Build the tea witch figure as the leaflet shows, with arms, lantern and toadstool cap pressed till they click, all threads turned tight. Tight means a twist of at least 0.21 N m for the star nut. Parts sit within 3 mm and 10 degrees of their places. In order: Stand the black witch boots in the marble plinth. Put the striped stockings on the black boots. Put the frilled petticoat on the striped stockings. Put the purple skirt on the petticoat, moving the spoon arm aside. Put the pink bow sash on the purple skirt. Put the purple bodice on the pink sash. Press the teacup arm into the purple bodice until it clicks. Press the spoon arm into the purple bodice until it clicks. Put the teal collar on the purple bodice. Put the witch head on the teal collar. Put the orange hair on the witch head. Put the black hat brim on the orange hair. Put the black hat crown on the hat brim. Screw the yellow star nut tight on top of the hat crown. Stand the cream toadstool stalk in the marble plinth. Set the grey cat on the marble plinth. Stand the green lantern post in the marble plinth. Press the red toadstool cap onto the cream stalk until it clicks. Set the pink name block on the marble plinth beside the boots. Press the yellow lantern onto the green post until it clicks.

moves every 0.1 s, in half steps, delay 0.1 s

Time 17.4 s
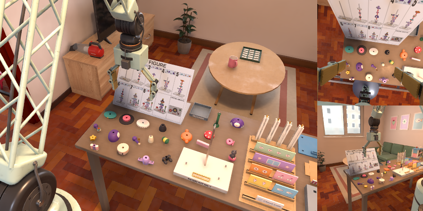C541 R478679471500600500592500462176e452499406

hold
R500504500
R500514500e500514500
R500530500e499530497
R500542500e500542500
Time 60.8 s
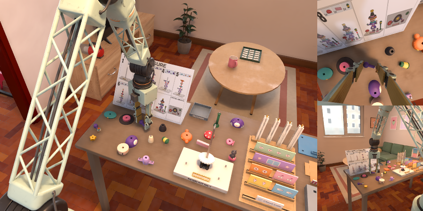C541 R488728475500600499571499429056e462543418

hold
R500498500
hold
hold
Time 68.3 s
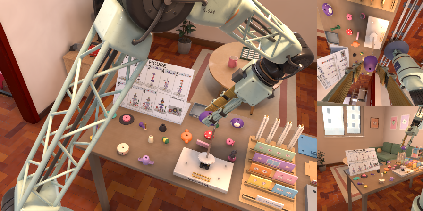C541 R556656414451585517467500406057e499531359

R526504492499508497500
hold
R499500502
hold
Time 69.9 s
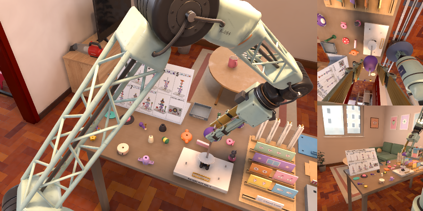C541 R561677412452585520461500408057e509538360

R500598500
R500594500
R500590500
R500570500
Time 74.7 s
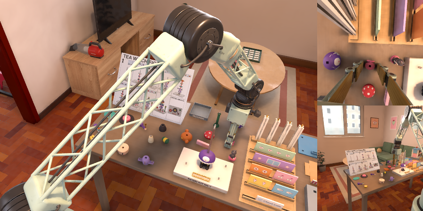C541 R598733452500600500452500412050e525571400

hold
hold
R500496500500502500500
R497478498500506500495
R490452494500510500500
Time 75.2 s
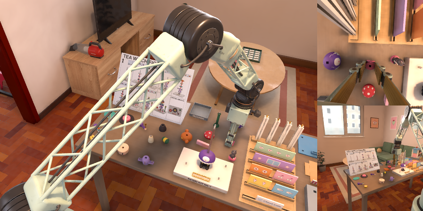C541 R598732452500600500452500412038e525571400

R478428485500520500500
R469416478500530500500
R463410472499536502500
R460410470498540503500
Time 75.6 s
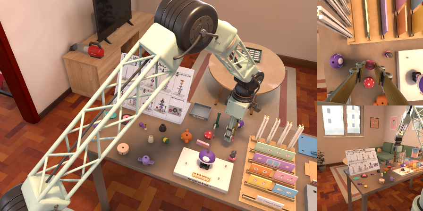C541 R594719449501600501439502420038e518560395

R458414469497544505500
R455414470498546503500
R453416469498546503500
R454414467498546503500
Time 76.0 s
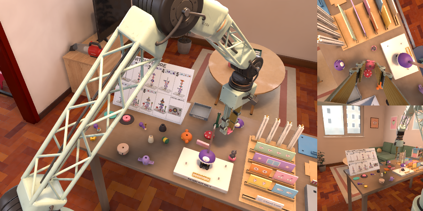C541 R585699442502600501417502444038e506545386

R456416468497546505500
R454416467499546506500
R455418465497546505500
R457418459498546503500
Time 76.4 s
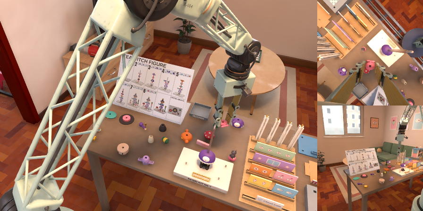C541 R575681435502600501403502476038e492533377

R455424454498548503500
R456428445498550503500
R460440438497548505500
R467456433497544505500
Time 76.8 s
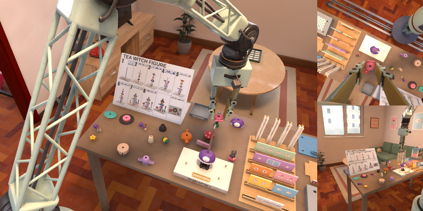C541 R565664425502600501401502512038e478523366

R477474440498534503500
R485488457498524503500
R494498478
hold
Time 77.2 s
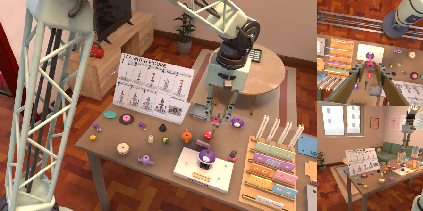C541 R560657413501600502407500538038e470518357

R502502501497500501500
hold
hold
R501506498
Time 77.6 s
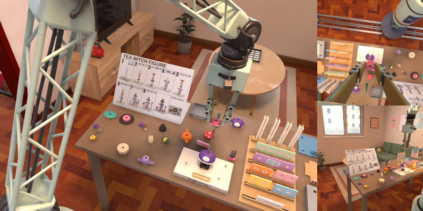C541 R560658413500600500408500539038e471518357

R501514498
R501522498
R500526500
R500530500
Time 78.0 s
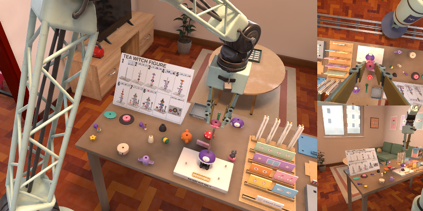C541 R560660412500600500408500539038e472518358

R500530500
R500532500
R500538500
R500556500
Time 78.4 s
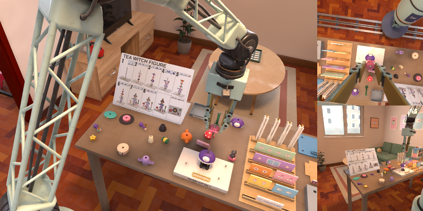C541 R560667412500600500408500539038e475520359

R500574500
R500586500
R500588500
R500584500
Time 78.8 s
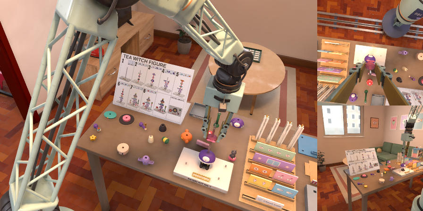C541 R560680412499600500408499539038e482524364

R498576499
R498554499
R500538500
R500526500
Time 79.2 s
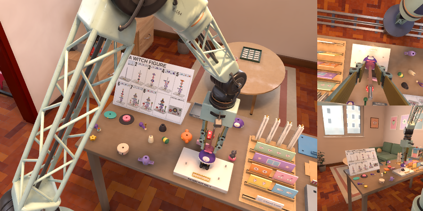C541 R560698412500600500408500539038e490529369

R500520500500502500500
R500512500
hold
hold
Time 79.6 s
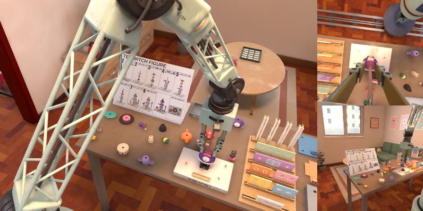C541 R560703412500600500408500540038e493531370

R500500500500500500518
hold
hold
hold
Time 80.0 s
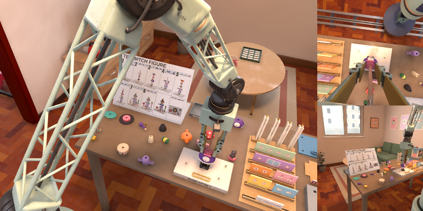C541 R560703412500600500408500540039e493531370

hold
hold
R498498496
R488484484500496500500
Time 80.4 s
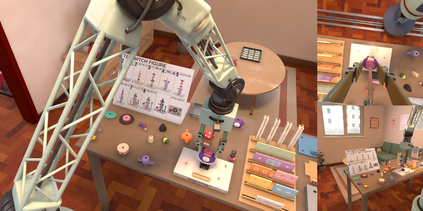C541 R560703412500600500408500540056e493531370

R476468470500492500503
R452464463500476500500
R430476465500460500500
R421496478500452500500
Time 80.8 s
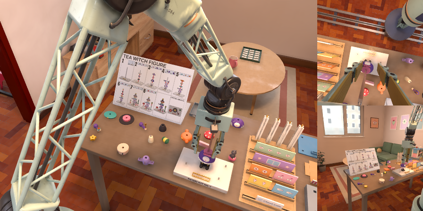C541 R552697406500600501404500527059e486526365

R421514489497448501500
R426528501496448502500
R425532506498448503500
R429536508498448503500
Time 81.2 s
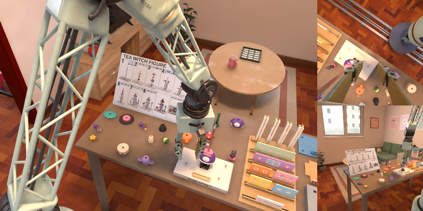C541 R535701404501600500401501489059e477522363

R428536509500448504500
R430534513501448503500
R431532516501448503500
R432532521501448503500
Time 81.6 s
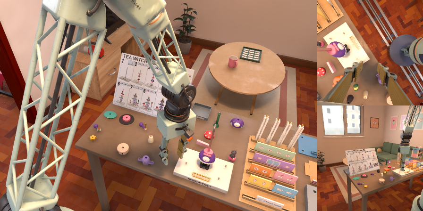C541 R520708407501600500413501450059e473522368

R433530524501448503500
R433528528501448503500
R435528532501448503500
R440526537501450503500
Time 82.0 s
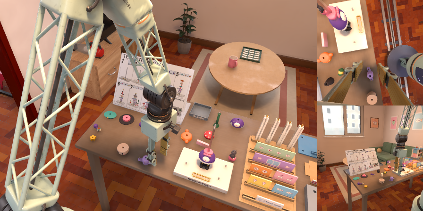C541 R507714411501600499435500424059e470523376

R442522536502452504500
R455516530502464504500
R472512521502476504500
R486506513502488504500
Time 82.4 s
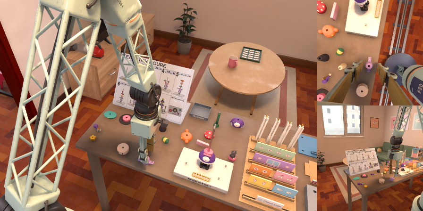C541 R495719419502600499468500405059e466525384

hold
hold
hold
R500516500
